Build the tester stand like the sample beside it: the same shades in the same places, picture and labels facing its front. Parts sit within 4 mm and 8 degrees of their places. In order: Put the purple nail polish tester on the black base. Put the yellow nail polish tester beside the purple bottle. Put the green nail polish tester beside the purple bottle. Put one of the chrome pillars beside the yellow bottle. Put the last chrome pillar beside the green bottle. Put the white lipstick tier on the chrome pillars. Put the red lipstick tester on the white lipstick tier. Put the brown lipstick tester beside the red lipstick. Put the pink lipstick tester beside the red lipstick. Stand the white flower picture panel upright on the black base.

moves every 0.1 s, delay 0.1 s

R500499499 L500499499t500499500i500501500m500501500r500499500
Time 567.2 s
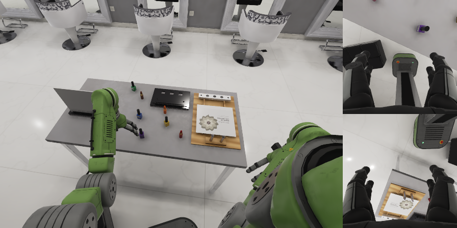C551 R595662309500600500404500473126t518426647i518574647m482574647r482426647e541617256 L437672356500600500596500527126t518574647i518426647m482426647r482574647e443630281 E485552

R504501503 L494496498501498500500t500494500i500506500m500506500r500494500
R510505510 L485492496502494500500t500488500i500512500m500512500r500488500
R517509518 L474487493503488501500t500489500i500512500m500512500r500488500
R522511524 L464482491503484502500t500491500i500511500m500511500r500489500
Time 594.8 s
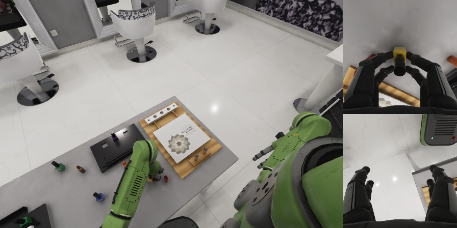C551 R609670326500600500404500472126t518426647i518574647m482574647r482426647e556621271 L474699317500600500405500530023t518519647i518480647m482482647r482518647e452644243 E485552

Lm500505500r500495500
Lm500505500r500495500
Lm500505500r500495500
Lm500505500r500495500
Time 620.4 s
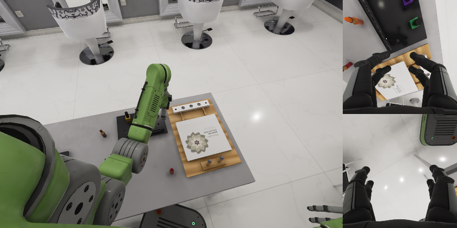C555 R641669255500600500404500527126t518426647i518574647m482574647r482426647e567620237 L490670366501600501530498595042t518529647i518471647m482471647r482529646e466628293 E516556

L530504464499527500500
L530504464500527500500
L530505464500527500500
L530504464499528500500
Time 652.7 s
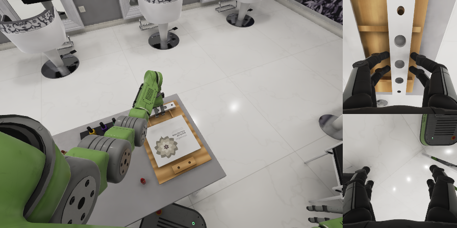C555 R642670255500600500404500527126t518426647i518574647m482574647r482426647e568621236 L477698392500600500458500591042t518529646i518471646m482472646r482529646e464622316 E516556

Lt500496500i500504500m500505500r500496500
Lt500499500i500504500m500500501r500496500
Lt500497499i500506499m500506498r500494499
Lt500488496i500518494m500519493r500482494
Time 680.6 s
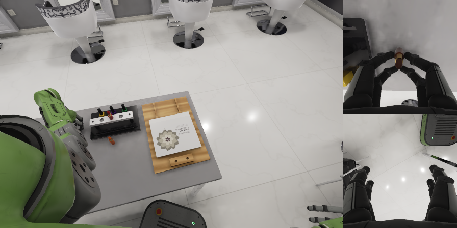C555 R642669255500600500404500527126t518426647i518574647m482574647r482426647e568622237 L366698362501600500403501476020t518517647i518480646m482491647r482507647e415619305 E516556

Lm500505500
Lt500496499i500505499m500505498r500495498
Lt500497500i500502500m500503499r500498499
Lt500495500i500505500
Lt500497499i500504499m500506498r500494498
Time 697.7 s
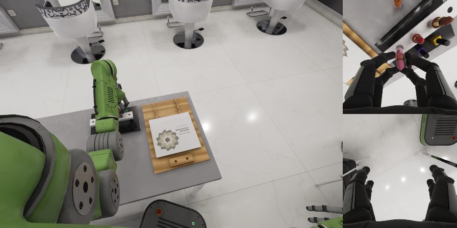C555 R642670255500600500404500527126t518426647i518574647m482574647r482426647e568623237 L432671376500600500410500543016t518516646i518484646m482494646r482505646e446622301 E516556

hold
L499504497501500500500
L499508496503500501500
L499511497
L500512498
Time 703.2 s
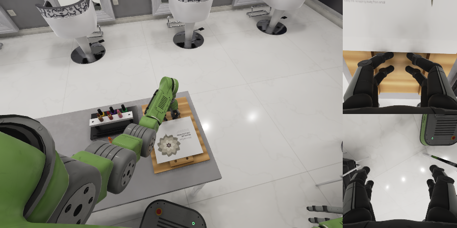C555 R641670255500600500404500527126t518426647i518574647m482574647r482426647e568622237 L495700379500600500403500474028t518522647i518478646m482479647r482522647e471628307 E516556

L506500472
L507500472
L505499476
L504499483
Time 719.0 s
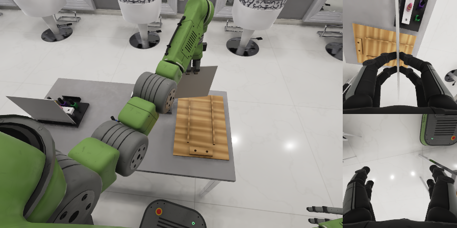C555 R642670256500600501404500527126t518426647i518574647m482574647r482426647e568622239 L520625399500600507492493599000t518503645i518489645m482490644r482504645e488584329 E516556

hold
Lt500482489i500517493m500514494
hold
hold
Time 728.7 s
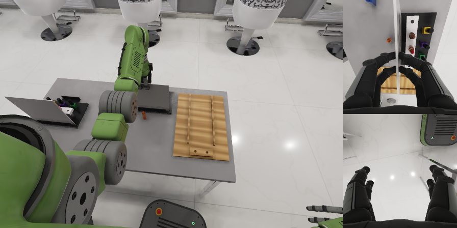C555 R642670255500600500404500527126t518426647i518574647m482574647r482426647e568622236 L465652399500600495513505599000t518502645i518488645m482489645r482504645e459599325 E516556

hold
Lt500491495i500509497m500507498r500490495
L500500499t500501500i500501500m500501500r500499500
Li500499500m500499500r500501500
Lt500501500i500499500m500499500r500502500
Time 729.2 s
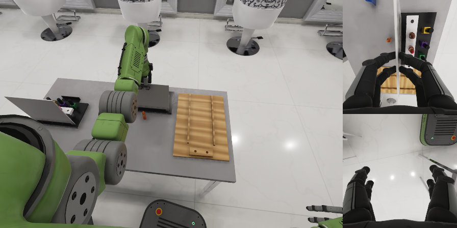C555 R642670255500600500404500527126t518426647i518574647m482574647r482426647e568622236 L465652399500600495513505599002t518504645i518486646m482487645r482505645e459599325 E516556

Lt500501500i500498500m500498500
Lt500502500i500498500m500498500r500503500
Lt500514500i500490500m500490500r500511500
Lt500516501i500489501m500488501r500514501
Li500492501m500491501r500513501
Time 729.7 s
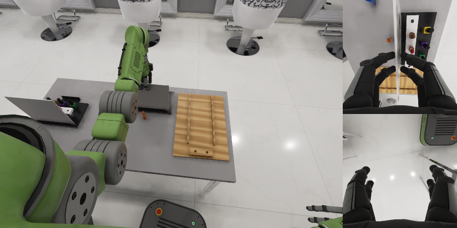C555 R642670255500600500404500527126t518426647i518574647m482574647r482426647e568622236 L465652398500600495513505599021t518516646i518479646m482480646r482514645e459599325 E516556

Lt500506501i500497501m500497501
Li500501500m500501500
Li500502500m500502500
hold
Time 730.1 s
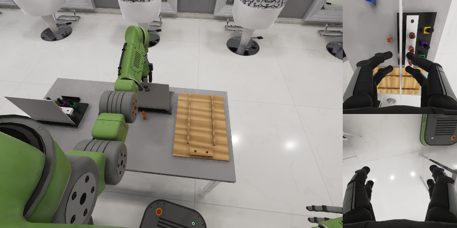C555 R642670255500600500404500527126t518426647i518574647m482574647r482426647e568622236 L465652398500600495513505599029t518521647i518477647m482477646r482521646e459599325 E516556

hold
Li500501500
L499498498501500500500
L499496496502499500500
L498494494503498501500
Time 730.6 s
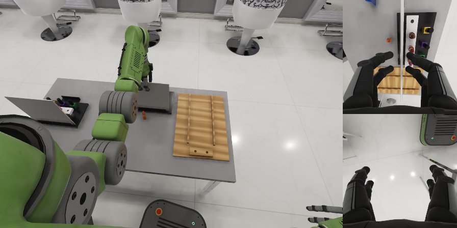C555 R642670255500600500404500527126t518426647i518574647m482574647r482426647e568622236 L465652398500600496513504599027t518521647i518478646m482478646r482522646e459600323 E516556

L498493493503498501500
L498495494503498500500
L499498495
L499500496500500500500
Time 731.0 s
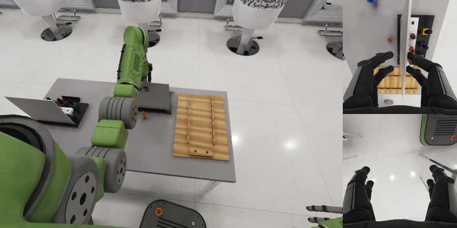C555 R642670255500600500404500527126t518426647i518574647m482574647r482426647e568622237 L464650396500600501510499600027t518521647i518478646m482478646r482522646e459602320 E516556

L499500497
L499500496
L499499496
L499499496
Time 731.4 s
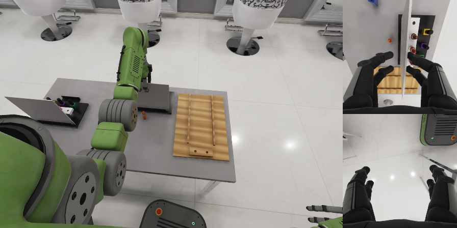C555 R642670255500600500404500527126t518426647i518574647m482574647r482426647e568622236 L464650395500600500510500599027t518521647i518478646m482478646r482522646e459602319 E516556

hold
L499499497
hold
L499500498
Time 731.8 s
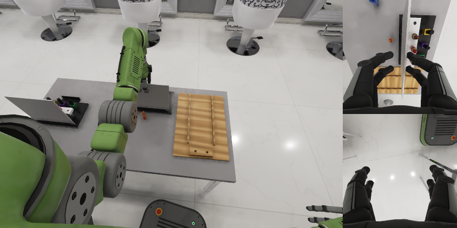C555 R642670255500600500404500527126t518426647i518574647m482574647r482426647e568622236 L464650394500600500510500599027t518521647i518478646m482478646r482522646e459603318 E516556

hold
hold
hold
L500499502
L500499505
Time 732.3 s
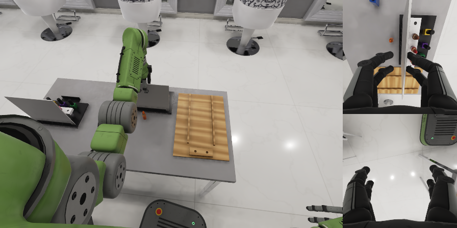C555 R642670255500600500404500527126t518426647i518574647m482574647r482426647e568622236 L464650394500600500510500599027t518521647i518478646m482478646r482522646e459603319 E516556

L500498507
L500494506
L500484503
L500475500
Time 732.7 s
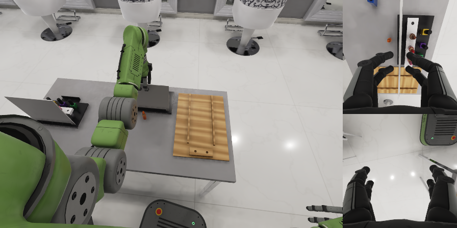C555 R642670255500600500404500527126t518426647i518574647m482574647r482426647e568622236 L464648397500600500510500599027t518521647i518478646m482478646r482522646e459600321 E516556

L500466499
L500461499
L500463499
L499469499
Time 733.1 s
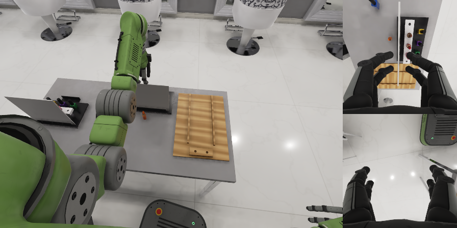C555 R642670255500600500404500527126t518426647i518574647m482574647r482426647e568622236 L464634397500600501510499599027t518521647i518478646m482478646r482522646e459591323 E516556

L499477499
L499484499
L499491499
hold
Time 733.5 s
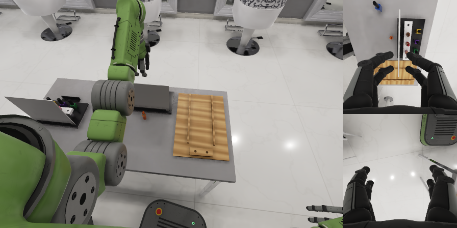C555 R642670255500600500404500527126t518426647i518574647m482574647r482426647e568622236 L464625397500600501510499599027t518521647i518478646m482478646r482522646e459585323 E516556

hold
hold
hold
hold
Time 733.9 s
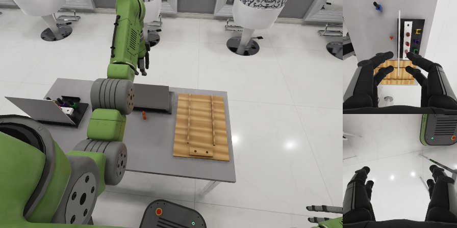C555 R642670255500600500404500527126t518426647i518574647m482574647r482426647e568622236 L464625397500600500510500599027t518521647i518478646m482478646r482522646e459585323 E516556

hold
hold
hold
hold
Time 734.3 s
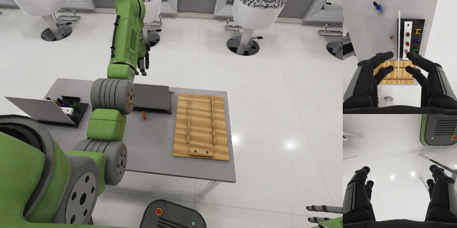C555 R642670255500600500404500527126t518426647i518574647m482574647r482426647e568622236 L464625397500600500510500599027t518521647i518478646m482478646r482522646e459585323 E516556

done
